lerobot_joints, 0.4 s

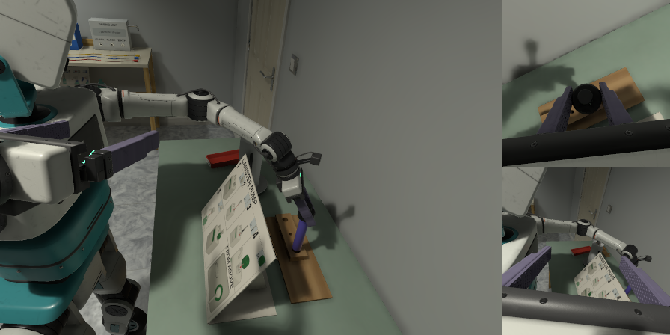R joints 64 59 1 124 -47 78 -4, 284 -136 572, 17 94 -30, 99 -16 6, 128. L joints 87 21 -89 67 -114 66 44, 703 116 194, 52 -6 -85, -11 -99 0, 49. Torso joints 407. Base. Camera 474 -481 784, 5 81 -58, 100 0 9
{"right_j1.pos": 64.0, "right_j2.pos": 59.1, "right_j3.pos": 1.2, "right_j4.pos": 124.4, "right_j5.pos": -47.4, "right_j6.pos": 78.3, "right_j7.pos": -3.6, "right_grip.pos": 100, "left_j1.pos": 87.4, "left_j2.pos": 20.8, "left_j3.pos": -88.6, "left_j4.pos": 66.7, "left_j5.pos": -113.7, "left_j6.pos": 65.9, "left_j7.pos": 44.3, "left_grip.pos": 38, "t1.pos": 407.3, "forward.pos": 0.0, "left.pos": 0.0, "turn_left.pos": 0.0}

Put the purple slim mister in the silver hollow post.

{"right_j1.pos": 63.5, "right_j2.pos": 59.1, "right_j3.pos": 1.6, "right_j4.pos": 124.6, "right_j5.pos": -47.4, "right_j6.pos": 78.3, "right_j7.pos": -3.7, "right_grip.pos": 100, "left_j1.pos": 95.4, "left_j2.pos": 27.6, "left_j3.pos": -86.8, "left_j4.pos": 76.5, "left_j5.pos": -109.7, "left_j6.pos": 75.2, "left_j7.pos": 48.2, "left_grip.pos": 34, "t1.pos": 408.8, "forward.pos": -0.2, "left.pos": 0.0, "turn_left.pos": 0.0}
